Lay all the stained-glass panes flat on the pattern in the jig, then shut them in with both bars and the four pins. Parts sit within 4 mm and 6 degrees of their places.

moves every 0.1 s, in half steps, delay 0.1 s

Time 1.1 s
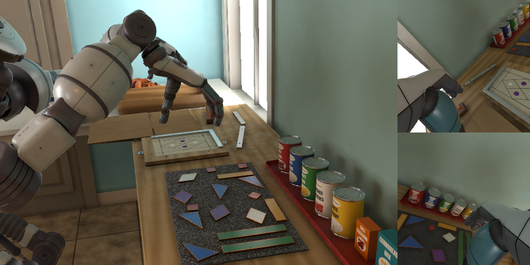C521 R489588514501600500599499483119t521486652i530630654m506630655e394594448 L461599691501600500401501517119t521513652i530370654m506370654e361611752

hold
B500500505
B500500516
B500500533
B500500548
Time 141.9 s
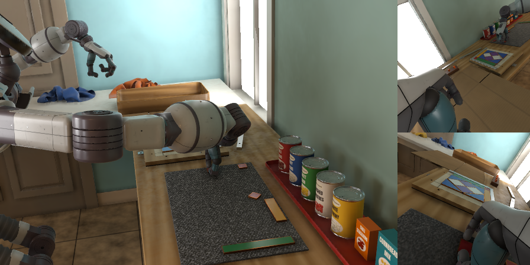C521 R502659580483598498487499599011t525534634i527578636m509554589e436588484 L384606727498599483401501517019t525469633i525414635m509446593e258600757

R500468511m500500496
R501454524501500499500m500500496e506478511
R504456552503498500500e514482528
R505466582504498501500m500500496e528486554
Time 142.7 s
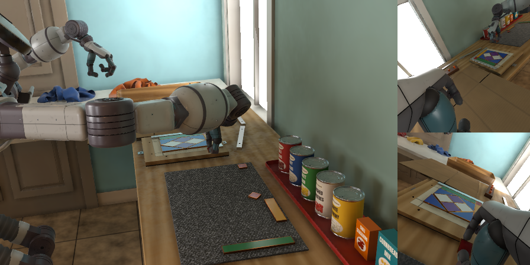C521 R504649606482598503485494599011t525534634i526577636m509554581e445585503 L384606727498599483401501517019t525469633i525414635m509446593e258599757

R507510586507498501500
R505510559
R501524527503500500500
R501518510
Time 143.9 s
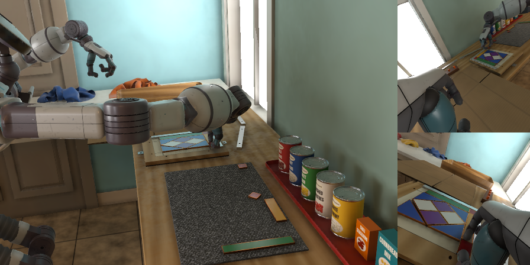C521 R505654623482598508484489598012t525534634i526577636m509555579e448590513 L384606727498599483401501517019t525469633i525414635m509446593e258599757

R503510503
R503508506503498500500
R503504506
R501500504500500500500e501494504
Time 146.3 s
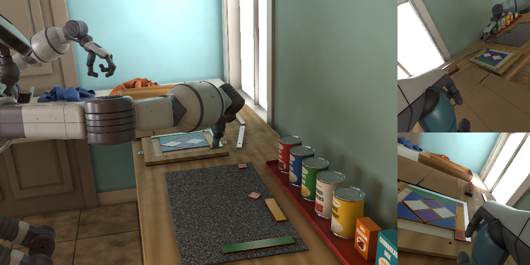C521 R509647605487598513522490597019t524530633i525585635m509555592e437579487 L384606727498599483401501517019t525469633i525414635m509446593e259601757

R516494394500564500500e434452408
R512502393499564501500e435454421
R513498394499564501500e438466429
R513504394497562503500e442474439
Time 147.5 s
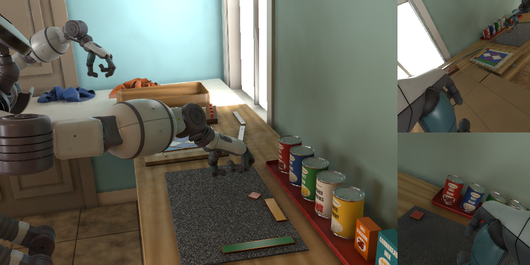C521 R518646538507598518600494495019t524530633i525586635m509555592e404580449 L384606727498599483401501517019t525469633i525414635m509446593e258600757

R517500393497566503500
R516502391497564503500
R515500393497564503500e501496501
R516500394497566503500e510494507
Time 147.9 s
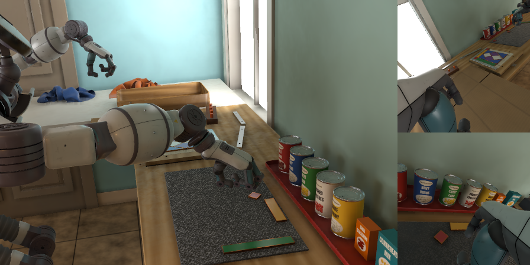C521 R522646515513598514587496451019t524530633i525586635m509555592e402581448 L384606727498599483401501517019t525469633i525414635m509446593e258600757

R516500394499566504500e514492511
R517504393499566504500e520498514
R517502393500566503500e524498518
R516512397500564503500e527494521
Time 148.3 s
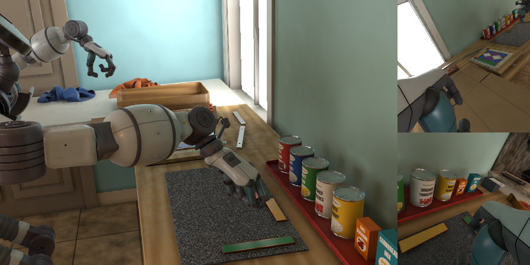C521 R525646492517598509555498416019t524530633i525586635m509555592e404580450 L384606727498599483401501517019t525469633i525414635m509446593e258599757

R515524401497560503500
R513538422499548501500
R507552445499536501500
R504544470499520501500
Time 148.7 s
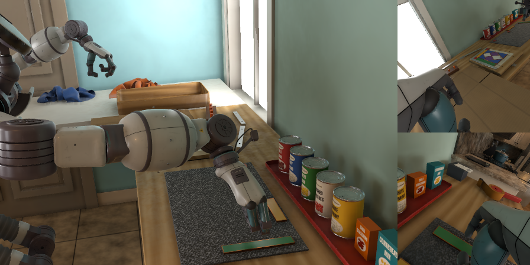C521 R528652474518598503519500402019t524530633i525586635m509555592e409582453 L384606727498599483401501517019t525469633i525414635m509446593e258599757

R503528492
R501512499499502501500
hold
R500500500
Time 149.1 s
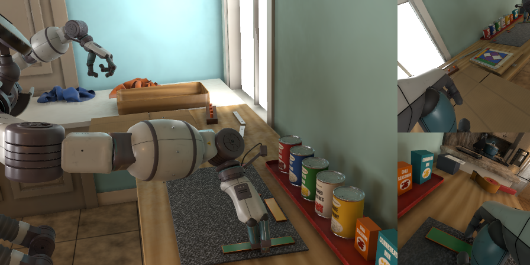C521 R529658471518598502513499401019t524530633i525586635m509555592e411583454 L384606727498599483401501517019t525469633i525414635m509446593e258599757

hold
Rt500501500i500499500
R497506500t500505500i501496500
R497512500
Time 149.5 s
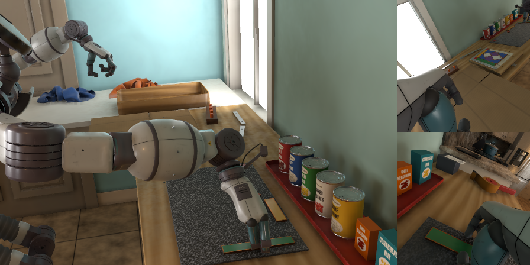C521 R529658471518598502513499401018t524532633i526584635m509555592e411583454 L384606727498599483401501517019t525469633i525414635m509446593e258599757

R497512500i501496500
R500508500i500496500
Rt500497500i500496500
R500500500i500496500
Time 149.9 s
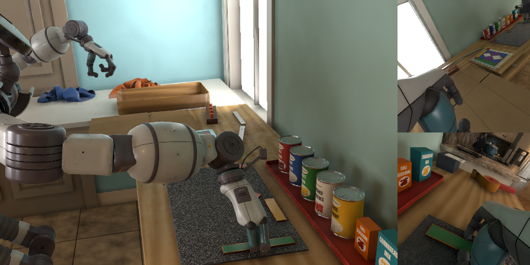C521 R528660471518598502513499401012t524535633i526579635m509555592e411584454 L384606727498599483401501517019t525469633i525414635m509446593e258599757

Rt500500499i500499500
Rt500504499i500498499m500500498
Rt500505499i500498499m500500496
Rt500505499i501496499
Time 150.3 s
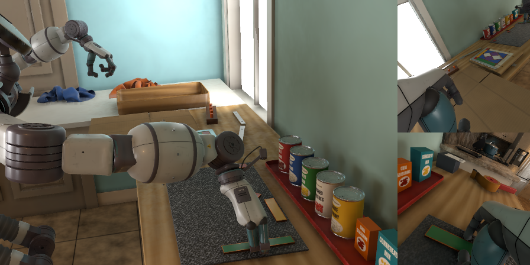C521 R528660471518598502513499401012t524535633i526578635m509555590e411584454 L384606727498599483401501517019t525469633i525414635m509446593e258599757

R500494500t500505499i501495498m500500496
R500486500500498500500t500506498i501494497m500500496
R497466508500494500500t500507497i501493497e493486493
R493450521499486501500t501508497m500500497e486482491
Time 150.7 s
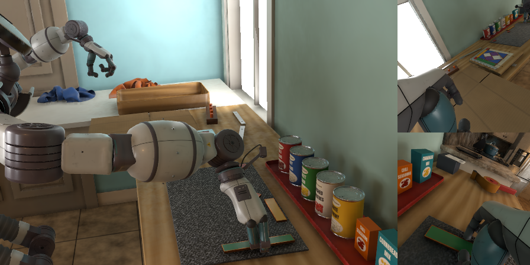C521 R528657472518598502515499401012t524535634i526578635m509555586e410583454 L385606727498599483401501517019t525469633i525414635m509446593e258599757

R484444547497470500500i501492497e477486483
R473456572497456500500e466492474
R468472590499444499500t501510496i502491496m500500498e463500472
R467488597500438500500e465506473
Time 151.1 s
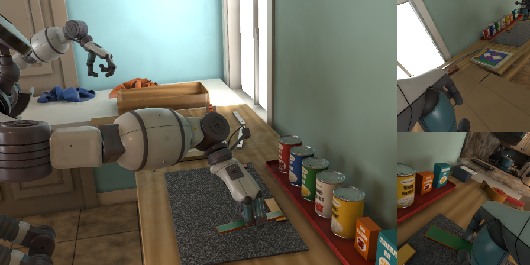C521 R523647485517598505543497410011t524535634i526578635m509555584e404581449 L384606727498599483401501517019t525469633i525414635m509446593e258599757

R467498600500436500500t501511496i502490496m500500498e468508476
R467500600501436499500e472508480
R466502602501436499500t501512495i501489495m500500498e475508483
R466500602501434499500t501513494i501488494m500501498e476504484
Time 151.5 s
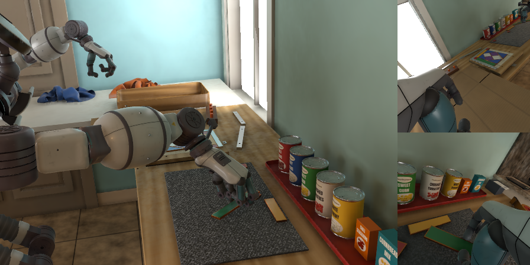C521 R516647507514599510579495438011t524535634i527578636m509555581e398582445 L384606727498599483401501517019t525469633i525414635m509446593e258599757

R466500602501434499500
R466498602501436499500
R467500603501436499500
R467500603503434497500e503500503
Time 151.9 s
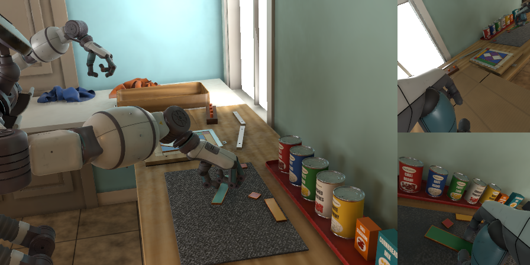C521 R509647529509599514598494481012t524535634i526578636m509556580e396583444 L384606727498599483401501517019t525469633i525414635m509446593e258599757

R468502602504434499500e510494507
R468500602504436499500t501514494m500500499e518492513
R468500605504436499500e528492520
R468500605503436500500e534488526 Le500506500
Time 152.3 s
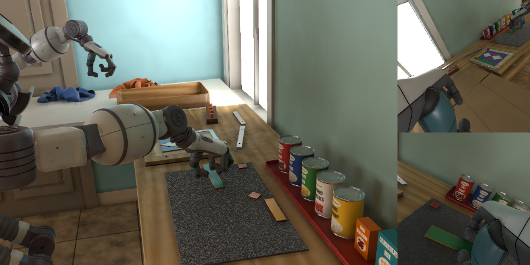C521 R501647550503598517596493528012t524535634i526578636m509556579e400581446 L384606727498599483401501517019t525469633i525414635m509446593e258599757

R470500603503436500500e541490530
R470502603504436499500e548490540
R468500605504434499500
R468500605503436500500
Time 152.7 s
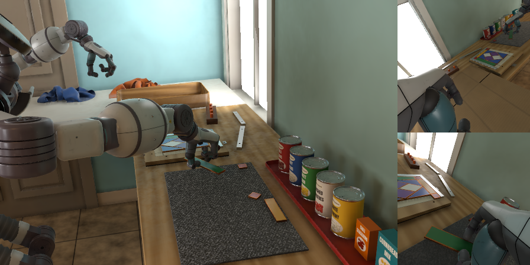C521 R494647572495598517573492568012t524535634i526578636m509556579e410579454 L384606727498599483401501517019t525469633i525414635m509446593e258600757

R470498606504436501500
R468500605504436501500e568516565
R467502606504436501500e570520577 Le497502500
R468500607504436501500e572526584
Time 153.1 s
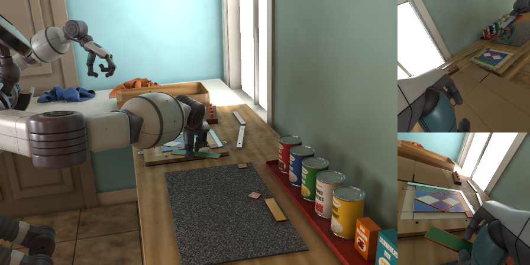C521 R487647593488598514534491593012t524535634i526578636m509556579e424582468 L384606727498599483401501517019t525469633i525414635m509446593e259600757

R470500606504436501500e572526595 Le494494500
R470506600504440501500e567526599
R476512583504452501500
R479530558501464501500
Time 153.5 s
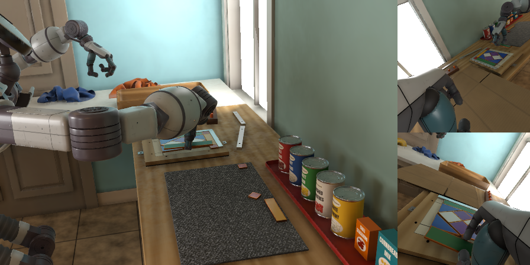C521 R481648614483598510492488599012t524535634i526578636m509556579e438587487 L384606727498599483401501517019t525469633i525414635m509446593e258599757

R489530531501480501500
R497522511
R500512500
hold
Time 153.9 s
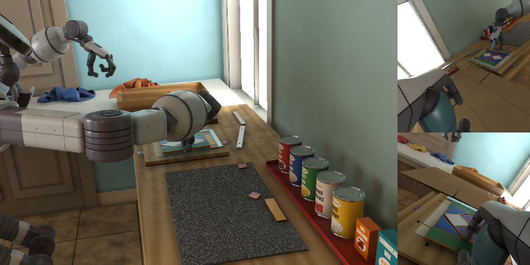C521 R479653618481598509484488598012t524535634i526578636m509556579e440591492 L385606727498599483401501517019t525469633i525414635m509446593e258599757

hold
hold
R501502501
R503506500500502500500
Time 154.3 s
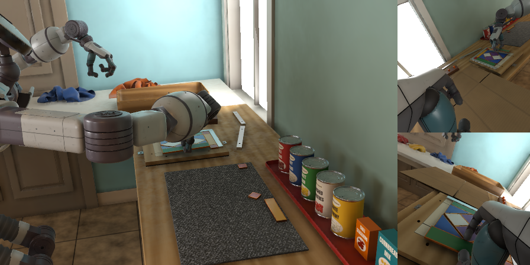C521 R479653618481598509484488598012t524535634i526578636m509556579e440591492 L384606727498599483401501517019t525469633i525414635m509446593e258599757

R501510501500504500500
R501512501501506501500
R500508503
R500502506
